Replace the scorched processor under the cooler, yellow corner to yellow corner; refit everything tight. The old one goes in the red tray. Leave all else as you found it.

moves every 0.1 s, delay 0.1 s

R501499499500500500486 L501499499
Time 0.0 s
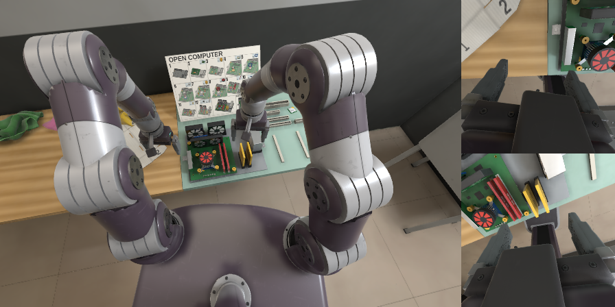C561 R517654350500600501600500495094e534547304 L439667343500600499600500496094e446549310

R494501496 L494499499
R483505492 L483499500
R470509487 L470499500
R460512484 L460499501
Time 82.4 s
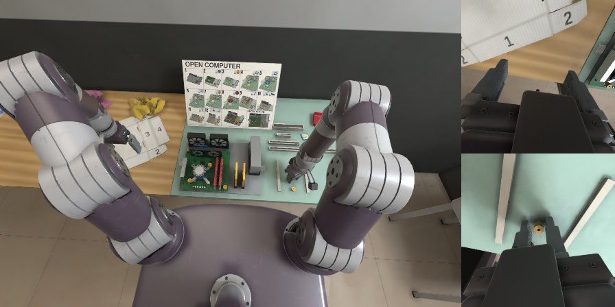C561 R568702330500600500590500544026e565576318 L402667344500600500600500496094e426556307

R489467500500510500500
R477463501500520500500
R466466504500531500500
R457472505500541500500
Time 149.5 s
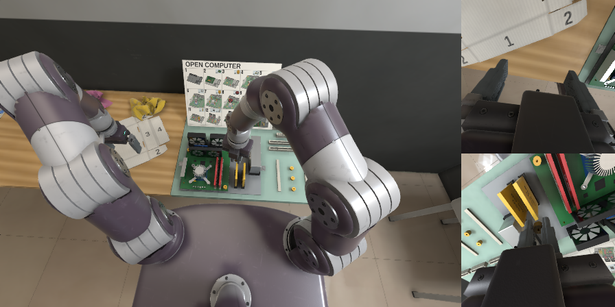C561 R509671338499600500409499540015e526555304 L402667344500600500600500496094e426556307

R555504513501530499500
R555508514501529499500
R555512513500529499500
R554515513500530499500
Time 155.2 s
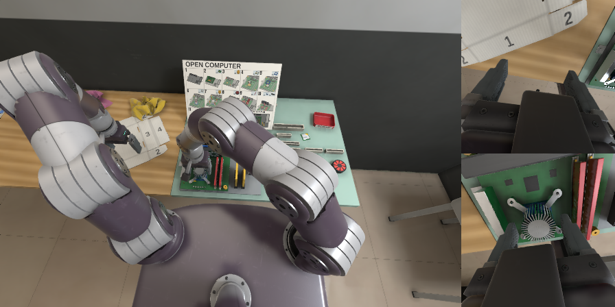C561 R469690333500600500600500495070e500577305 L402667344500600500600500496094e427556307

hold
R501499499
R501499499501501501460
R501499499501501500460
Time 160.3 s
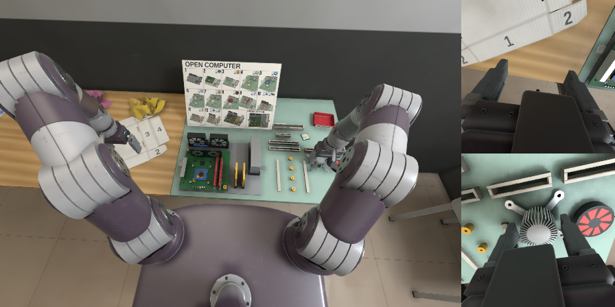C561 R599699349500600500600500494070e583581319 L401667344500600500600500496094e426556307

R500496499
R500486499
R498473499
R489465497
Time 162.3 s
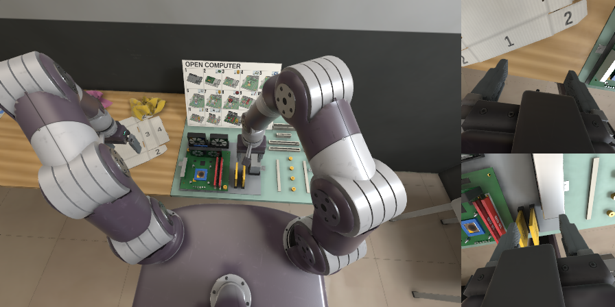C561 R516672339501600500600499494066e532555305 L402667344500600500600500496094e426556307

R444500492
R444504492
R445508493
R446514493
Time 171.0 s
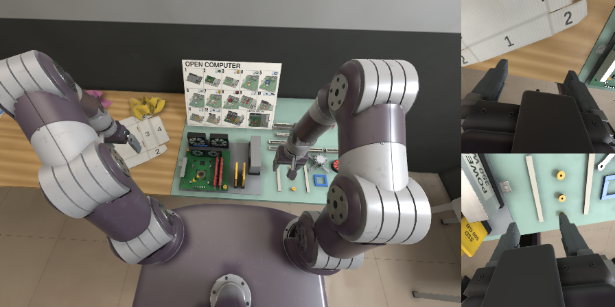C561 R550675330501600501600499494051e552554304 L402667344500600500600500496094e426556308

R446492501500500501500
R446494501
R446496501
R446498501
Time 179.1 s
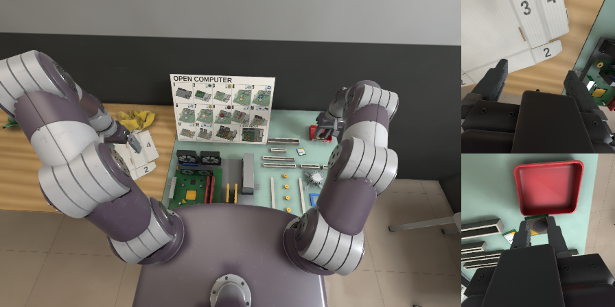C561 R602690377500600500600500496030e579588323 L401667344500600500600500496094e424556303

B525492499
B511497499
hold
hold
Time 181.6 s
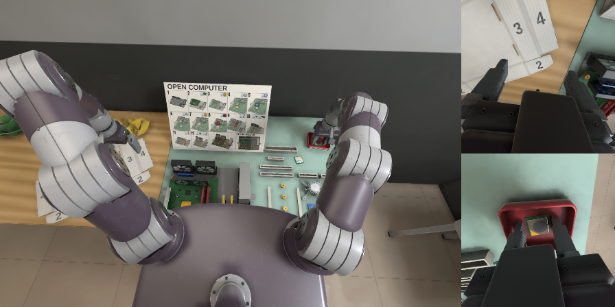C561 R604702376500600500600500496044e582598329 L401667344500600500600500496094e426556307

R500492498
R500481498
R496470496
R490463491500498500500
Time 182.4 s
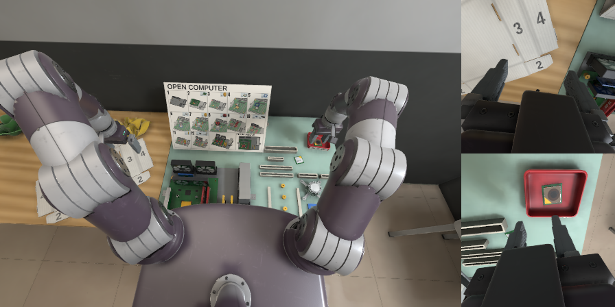C561 R595687367500600501600500505044e578580324 L401667344500600500600500496094e426555307

R464505466499490500490
R469514472499491501500
R480520481499494501500
R491520490
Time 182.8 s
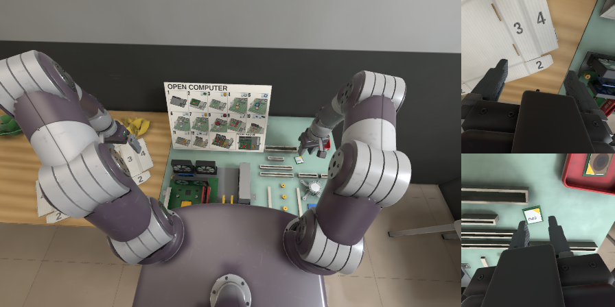C561 R581691355500600500598500519034e570573321 L402667344500600500600500496094e426556308

R498515497
R500507499
hold
hold
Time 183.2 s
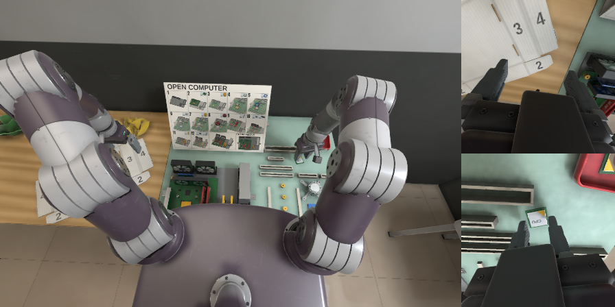C561 R579696353500600500598500519034e570577322 L401667344500600500600500496094e426556307

hold
R500507499501499500500
R500515499501498500500
R500516499
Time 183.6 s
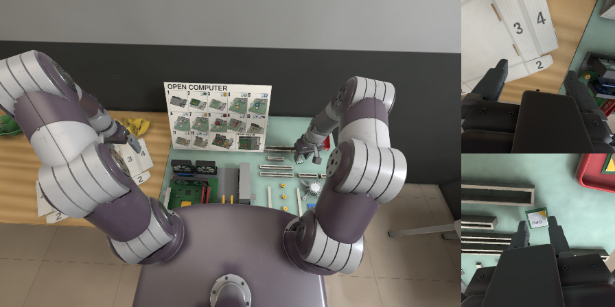C561 R579699353500600500598500520034e570578323 L402667344500600500600500496094e426556307

R500512499
R500506499500500500500
hold
hold
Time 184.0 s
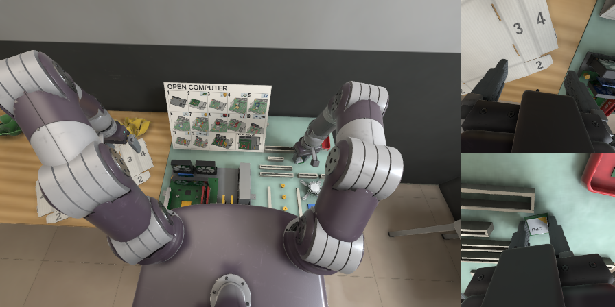C561 R579703353500600500598500521034e570583324 L402667344500600500600500496094e426556307

R500501499500500500466
hold
hold
hold
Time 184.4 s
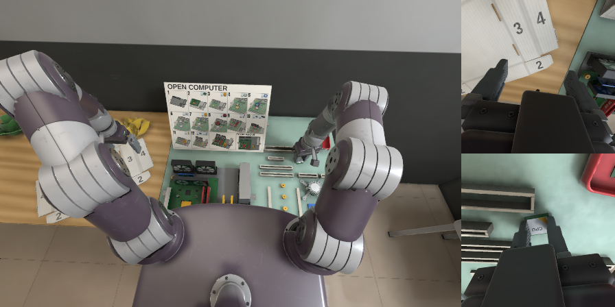C561 R579703354500600500598500521030e570583324 L402667344500600500600500496094e426556308

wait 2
R500491499
R500481499
R500471499
R500468498
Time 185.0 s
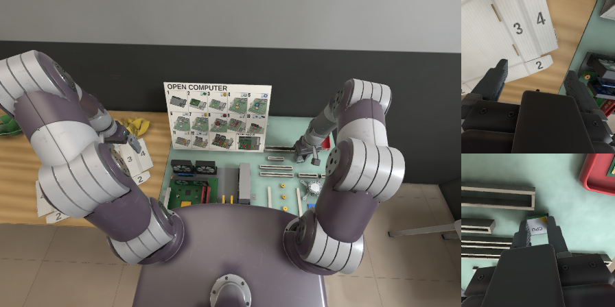C561 R579698353500600500598500521030e569577322 L401667344500600500600500496094e426555307

R500473499
R501481499
R501491499
hold
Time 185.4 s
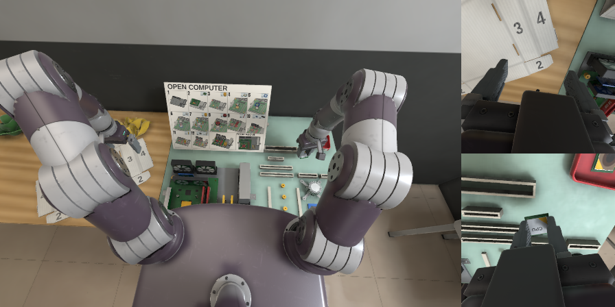C561 R579688353500600500598500521030e569571319 L402667344500600500600500496094e426556308

R500499500
hold
B499500500
B492503500
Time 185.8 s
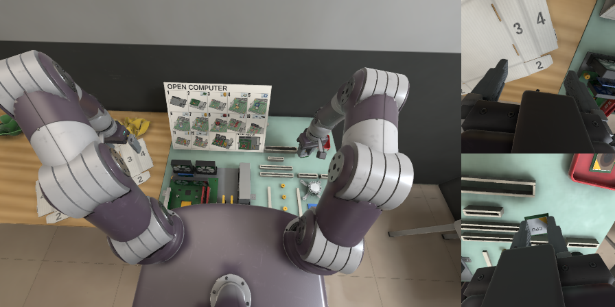C561 R579687353500600500598500521030e568570319 L401667344500600500600500496094e426555307

B478508500
B463513501
B453516501
B449517501
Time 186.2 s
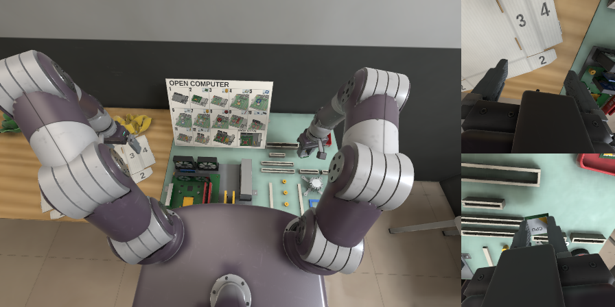C562 R578688351500600499598500521030e567570315 L401667342500600499600500496094e425555304

B451517501
B460514501
B474509500
B489504500
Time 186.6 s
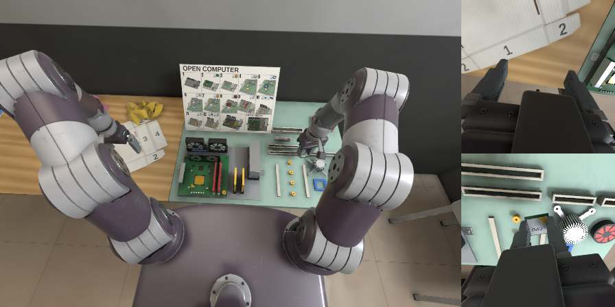C561 R579687355500600501598499521030e569570321 L402667345501600501600499496094e427556309

hold
hold
hold
hold
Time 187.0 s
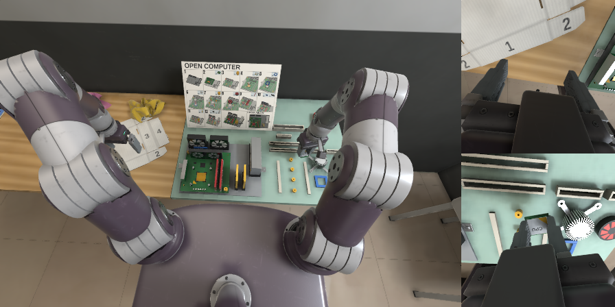C561 R579688353500600500598500521030e568570318 L401667344500600500600500495094e426556307

hold
hold
hold
hold
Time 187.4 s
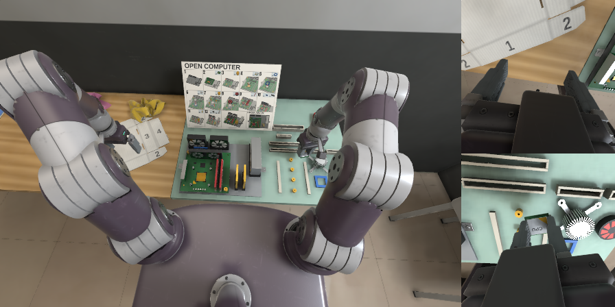C561 R579687354500600500598500521030e569570319 L402667344500600500600500496094e426555308

R496489498500497500500
R489479496500493500500
R474479493500481500500
R459486490500469500500
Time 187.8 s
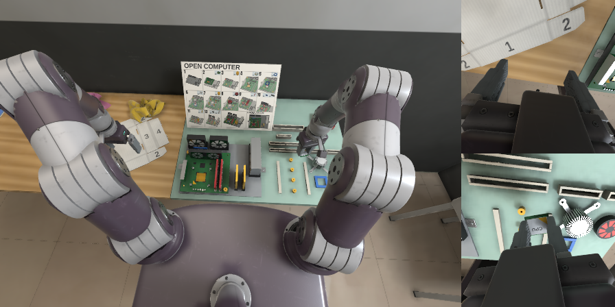C561 R575682353500600500596499529030e564565316 L401667344500600500600500496094e426555307

R450489489500462501500
R448490488499460501500
R448490488499460501500
R449490488499461501500
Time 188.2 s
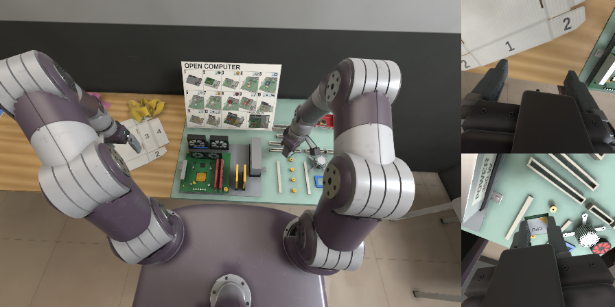C561 R557678349501600500571499570030e554560313 L402667344500600500600500496094e426556307

R449490488500461501500
R449490488500460501500
R448491488499460501500
R448492488499460501500
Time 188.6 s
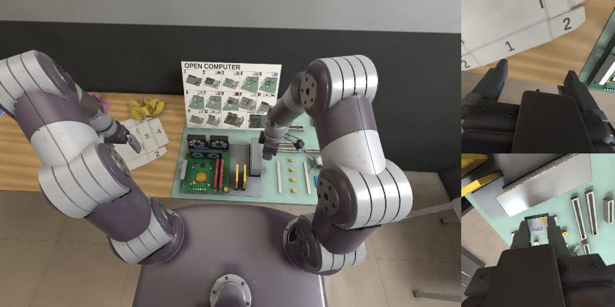C561 R535674344501600501521499598030e541557309 L402667344500600500600500496094e426556307

R448495488499460501500
R448498488499460502500
R448500489499460502500
R448501489500461501500
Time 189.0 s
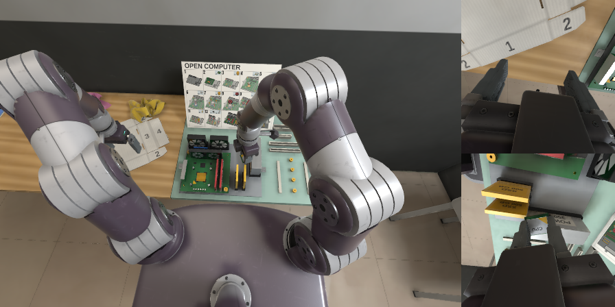C561 R510672339501600500456501590030e526557304 L402667344500600500600500496094e426556308

R448505488500461501500
R448509488500460501500
R449513489499460502500
R451517489499461502500
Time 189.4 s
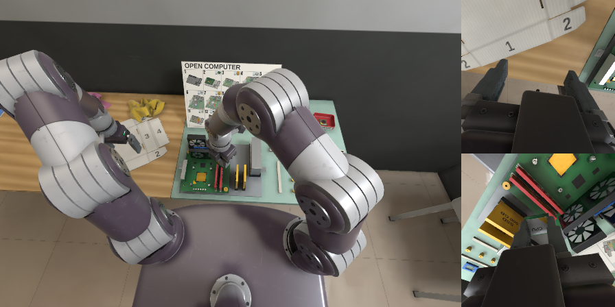C561 R488675334501600500414501551030e513562303 L402667344500600500600500496094e426556308

R457524490500465501500
R464528492500472501500
R479529495500484501500
R492527497
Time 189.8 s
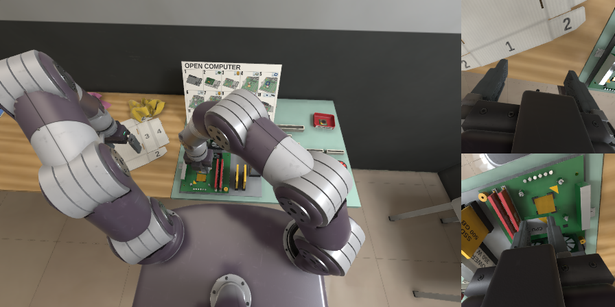C561 R471685331501600500400501507030e502574303 L402667344500600500600500496094e427555308

R499521499
R502514499
R501506499
hold
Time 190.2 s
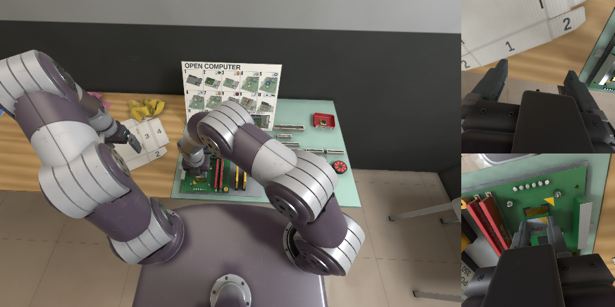C561 R470693330501600500400501506030e500579304 L402667344500600500600500496094e427555307

hold
hold
R501505499500499501500
R501511499
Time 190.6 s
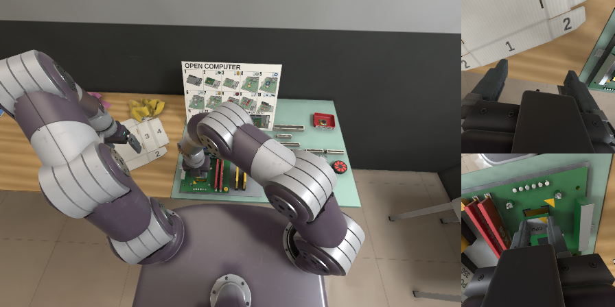C561 R470693330500600500400500505030e500579304 L402667344500600500600500496094e427555308

R501511499
R501507499
R501503499
hold
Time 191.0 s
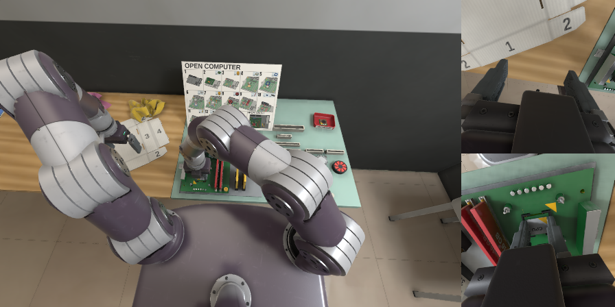C561 R470698330500600500400500505030e499582305 L402667344500600500600500496094e427555307

hold
hold
R501501499500500500510
R501501499500500500508
hold
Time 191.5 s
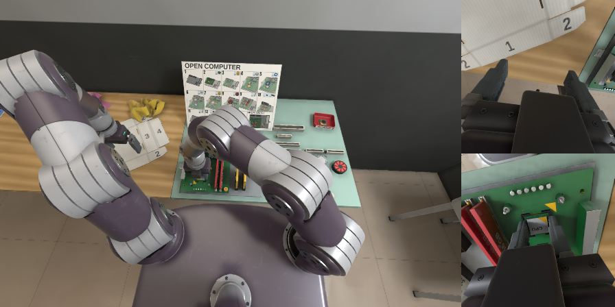C561 R470698330499600500400499505039e499582305 L402667344500600500600500496094e427556308

hold
R501494499
R501482499
R503468499500501500500
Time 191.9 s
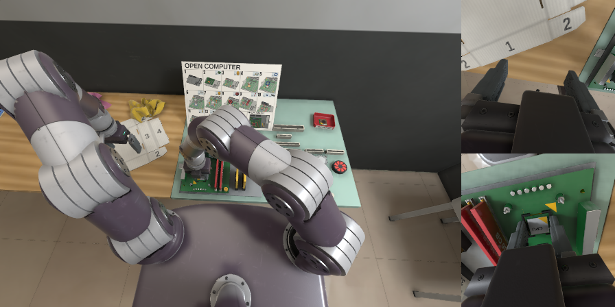C561 R470696330500600500400500505038e500579304 L402667344500600500600500496094e427556307

R508457498500502499500
R519457499500511500500
R534466498500525500500
R546475498499534499500
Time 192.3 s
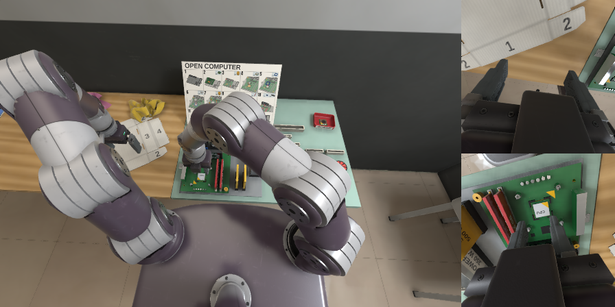C561 R473681330499600500401499512038e505568302 L402667344501600500600499496094e427555308

R551480498499537499500
R553486497500538499500
R554492497500537499500
R555497497500537499500
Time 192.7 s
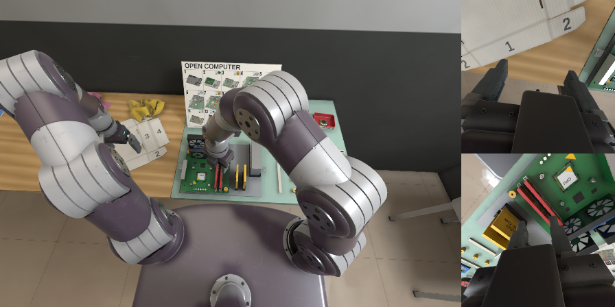C561 R493673330499600500420499560038e518557300 L402667344501600500600499496094e426556307

R555499497500538499500
R555499497499538499528
R556500497499537499500
R555501498500537499500
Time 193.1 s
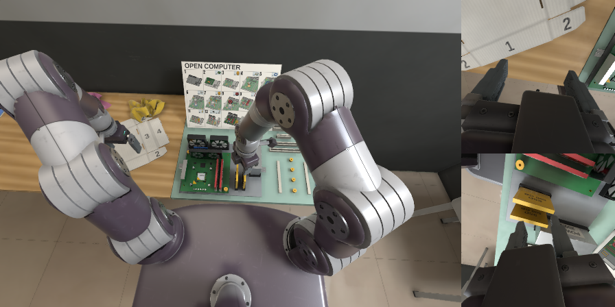C561 R516672329499600500463500593056e531553300 L402667344501600500600499496094e426556308

R555503497500538498500
R555505497500538498500
R554507497500537499500
R554509497500537499500
